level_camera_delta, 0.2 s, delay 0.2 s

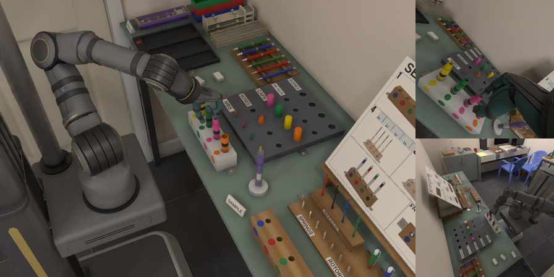R -26 768 809, 1 100 1, 92 -1 39, 12, tips 13 22 105, 13 57 105, 6 36 61. Base. Camera 872, -3 72 69, 100 4 0

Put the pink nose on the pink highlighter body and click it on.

R499515499499500501501t500499500i500500500m500501501 B500500500
